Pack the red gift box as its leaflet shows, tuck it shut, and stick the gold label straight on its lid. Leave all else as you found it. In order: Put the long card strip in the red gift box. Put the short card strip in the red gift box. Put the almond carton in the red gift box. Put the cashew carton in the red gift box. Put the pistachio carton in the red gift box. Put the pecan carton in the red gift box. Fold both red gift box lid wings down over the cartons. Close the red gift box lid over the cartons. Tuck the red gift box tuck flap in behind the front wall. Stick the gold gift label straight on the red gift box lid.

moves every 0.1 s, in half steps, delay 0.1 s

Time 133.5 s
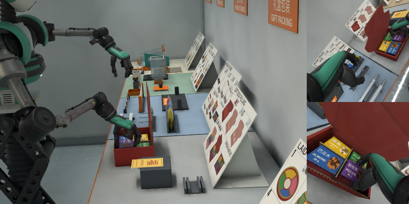C515 R463657664500600499600500508053t515509624i523577625m506577625r490543556l478542551e398607586 L455601749500600499409500542045t515483625i524423626m507423626r490459566l479461559e358551798

R500502500t500507500i500497500m500497499
Rt500499500i500499500m500499500
Ri500501500m500501500
Rt500499500i500502500m500502501
Rt500499500i500503500m500503500
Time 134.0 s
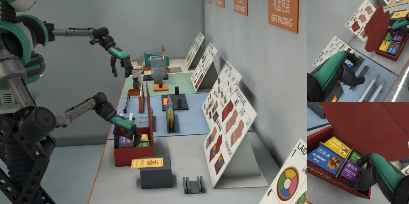C515 R463658664500600499600500508056t515506624i524577626m506577625r490543556l478542551e398607586 L455601749500600499409500542045t515483625i524423626m507423626r490459566l479461559e358551798

Rt500498500i500503500m500504500
Ri500503500m500505500
Rt501500500m500505501
R500496500t500501500
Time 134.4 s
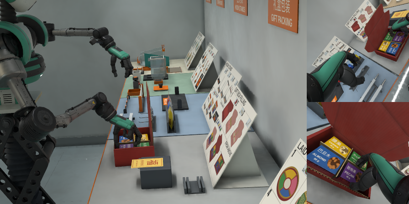C515 R463658664500600499600500508060t515505624i524581626m506580625r490543556l478542551e398607586 L455601749500600499409500542045t515483625i524423626m507423626r490459566l479461559e358551798

R500488500t500502500m500500501
R500476500i500502500m500500499r500500501l500500501e509492493
R500464500i500504500m500502500r500500503l500499504
R500460500t500501500i500503500r500499504l501497504
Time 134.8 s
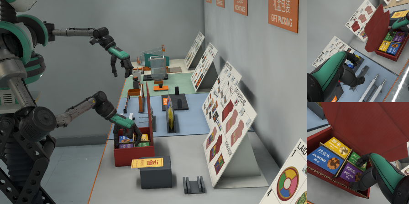C515 R463656664500600499600500508061t515506624i524582626m506583626r490543556l478542551e398606586 L455601749500600499409500542045t515483625i524423626m507423626r490459566l479461559e358551798

R500468500t500501500r500498506l500499504
R500482500r500499504l500500502
Rt500501500r500501503l500500502
R500498500r500500502
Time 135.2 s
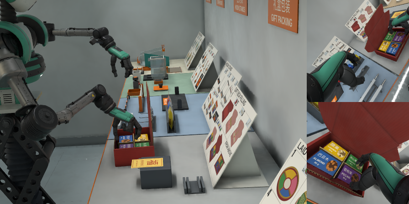C515 R463649664500600499600500508063t515507624i524585626m506585626r490541562l478540556e400605585 L455601749500600499409500542045t515483625i524423626m507423626r490459566l479461559e358551798

Rr500500502l501500502
hold
Rr500500502l500500502
Rr500499501
Rr500499501
Rl501499501
R499498497t500503500i500498500m500497500 L501500498t500496500i500504500m500504500
R499488490503500499500t500505500i500496500m500495500 L508506498494494503500t500494500i500507500m500506500
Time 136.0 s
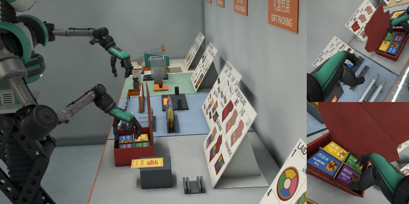C515 R463649664500600499600500508062t515508624i524585626m506585626r490540566l478539559e400605586 L455601749500600499409500542045t515483625i524423626m507423626r490459566l479461559e358551798

R502476478504500500500t499505500i500496500m500495500 L518514497484486507500t500494500i500507500m500506500
R504460454513502501500t499505500i500495500m500494500 L537528492470476512500t500495500i500507500m500506500
R504450430522504502500t500504500i500495500m500494500 L555542489457466514500t500495500i500507500m500506500
R505450408534506501500t500504500i500495500m500494500 L567554484449460512500t500495500i500507500m500506500
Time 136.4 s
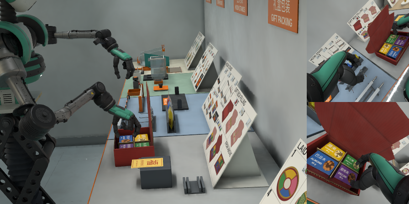C515 R463645660500600503600500507052t515513624i524580626m506579626r490540566l479539560e398603580 L458604748496599488406500534031t515476625i524431626m507430626r490459566l479461559e361556798

R507456397540506503500t500504500i500495500m500494500e441422384 L571562482447458511500t500495500i500507500m500506500
R511464390547506502500t500504500i500495500m500494500e436398384 L570566479445458507500t500495500i500507500m500506500
R517470392555506502500t500504500i500494500m500494500 L570568476445456502500t500495499i500507499m500506499
R534478399557508501500t500504500i500494500m500494500 L564572470448458497500t500495499i500508499m500506499
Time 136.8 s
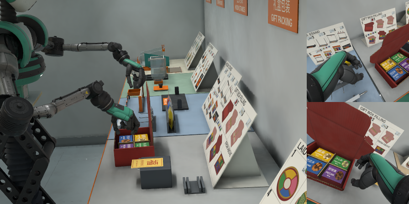C515 R464636641499596529600500503040t515518624i524574626m506571626r490540566l479539560e387588558 L472615744497588452400500506016t515470625i524440626m507438626r490459566l479461559e369571793

R553482410557508501500t500504500i500494500m500494500 L557570466452462495500t500495500i500507500m500506500
R578488430552508498500t500505500i500494500m500494500 L541558471466472494500m500505500
R597488453546508497500t500505500i500494500m500494500 L525540478480482495500t500497500m500505500
R601492485536508498500t500505500i500494500m500494500 L512520488490490497500t500495500m500504500
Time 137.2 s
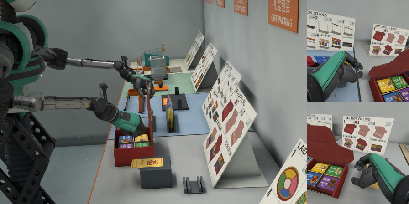C515 R474632625501578563600500498027t515523624i524566626m506564626r490540566l479539560e382572548 L484628737513567427402499482003t515465624i524448626m507445625r490459566l479461559e372585786

R592494510524506498500t500505500i500494500m500494500 L504506493497496498500
R566498522513502501500t500505500i500494500m500494500 L500500500t499495500
R543500521t500505500i500494500m500494500 Lt500499499i500501499m500501499
R520502514503500499500t500505500i500493500m500494500 Lt500495498i499503498m499503498r500500499l500500499
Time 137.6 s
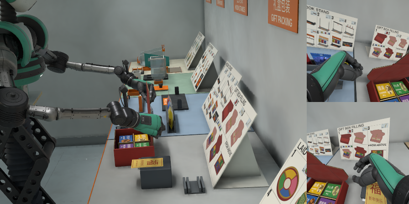C515 R493630625504565576600500495014t515529625i524559626m506556626r490540566l479539560e390583556 L486630735517564425403500478000t515460625i524449626m507449626r490459566l479461559e372588784

Rt500505500i500494499m500496499 Lt501490497i498505498m499505498r500500497l500500498
R499500502500502500500t500506500 Lt501491498i499504499l501500497
Rt500506500 Lt500497500i499502500m500501500r500500497
R499500502t500506500 Lt500498499r500500497l501500497
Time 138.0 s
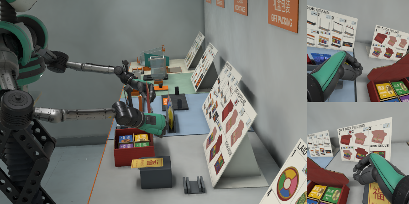C515 R495630626504564577600500494001t515535625i524551625m506550625r490540566l479539560e392585558 L486630735517564425403500478000t515458624i524450625m506451625r491460563l479461557e372588784

Rt500506499 Li499501499r499499498l500499498
Rt500503499i499499500m500499500 Ll500499500
Rt500507497i499496499m500497498r500500498l500501498 Lt501496499i500501499
Rt501511496i498494498m500494497r500500497l500500497
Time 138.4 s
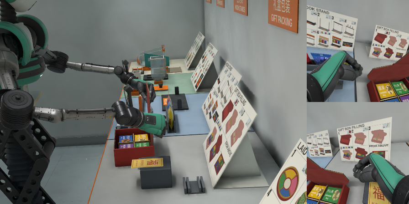C515 R495630627504564577600500494000t515541624i524551625m506551625r490540566l479539560e392585558 L486630735517564425403500478000t515460624i523452625m506450625r490459561l479460555e372588784

R497500501t500503499i500498499m500498499l501500497 L499498497l500500499
R495500504r500500497l500500497 L499498495
R491498511r500500497 L496496486
R484498519r500501498l500501499 L494494478
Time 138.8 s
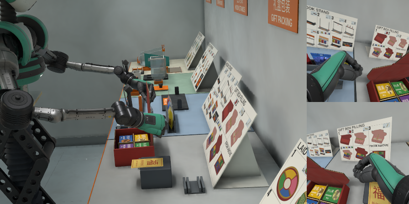C515 R495630627504564577600500494000t515541624i524550625m506549625r490540563l479539556e392585558 L486630734517564425403500478000t515460624i523452625m506450625r490459561l479460555e372588784

R482500522l500501499 L493492473498502499500l500500501
R481500524 L493492473t501496498
R482498522 L489494475i501499500
R484498516 L486496480l501500500
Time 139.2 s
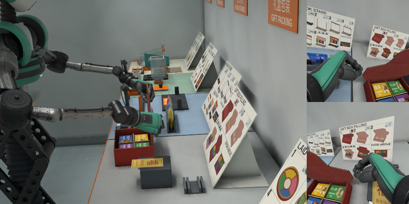C515 R492630631504564577600500494000t515541624i524550625m506549625r491541561l479540555e391584557 L485629729517564425402500479000t515460624i523452625m506450625r490459561l478460555e372588784

R481498512 L483498485t500496499
R476500509 L478498487
R470500512t501506498i499497499m500496499 L472498484
R463500515t502508497i499496499m499495498r499501498l500500499 L467500478
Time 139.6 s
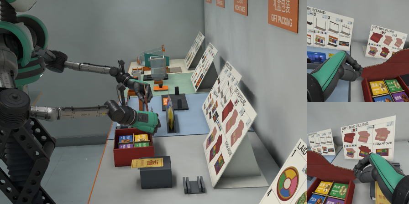C515 R488630633505564576600500494000t514541624i524550625m506550625r491541561l479540555e389583556 L482629727517564425402500478000t514461624i523454624m506451625r490459561l479460555e370587785

R462500522t502509497l500501498 L466498471i501497501
R462500529i498495498m499494497r500501497 L466498464
R464502534l500501498 L471500459
R466504542t502510497r500501498 L475502455500500500500i501500500m500502500
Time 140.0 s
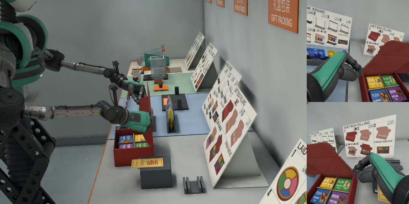C515 R481630636505564576600500494000t514542624i524550625m506549625r490542558l478541553e386582554 L475628722517564425402500478000t514461624i523454624m506451625r490459561l479460555e366586787

R473504549t501505498i499498499m500497498 L482502448
R482502554r500500501l501499501 L491500444m500502499
R492500542t501506498i500498499m500498498 L498498457t500497499i500497501m500500499
R500500512t501507498i500497499m500497498 L503500488i500496501
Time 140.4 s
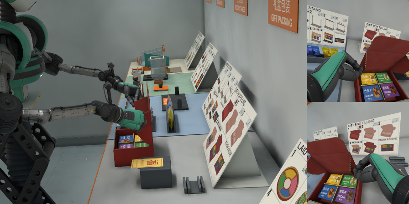C515 R475630645505564577600500494000t515541624i523550625m506549625r490543557l478541552e383588557 L471629713517564425402500478000t514461624i524454624m506451625r490459561l479460555e364591783

R509500484t501508497i499496498 L505500519r500500501
R518500466t501509497m500496498r499500499l500501499 L512500539t501496498m500501499e507470520
R530500464500498500500i499496499r499501498 L523500539500502500500i501498500r501500500e518470517
R545498475500494500500l500501499 L541500529500504500500t501496499r500500499
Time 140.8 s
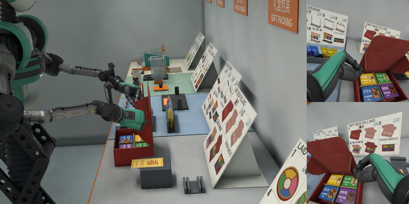C515 R477630644504564577600500494000t515542623i523549624m506549625r490542558l479541552e384587556 L472629714517564425402500478000t514461624i523453625m506451625r490459561l479460555e365590784

R554500490500492500500t501502500i500499500m499499500r500501498l500501499 L554500515500508500500i501501499m500502500
R560500501500490500500r500500501l500500501 L559500507500510500500t501493498i500502499m500504499
R553498505500490500500t501502499r500499502l501499502 L553498501500510500500m500503499r500500499l500499499
R538496506m500498499r500499503e533506519 L538498499500508500500t501492498i499501500r500499498l500499498
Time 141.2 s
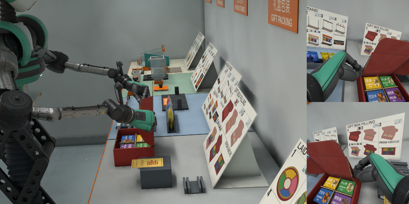C515 R487631641500564577600500499000t515542624i524550625m506550625r490543556l478542551e392586559 L481629719513564424401500483000t514461624i524455624m506452625r490459561l479460555e373588783

R519498504500496500500i499498499r500499502l501499502 L520498498
L507498500501502498500t502494499
Lt502493498i499503499
Rr500500501 Lt502492498r500500499
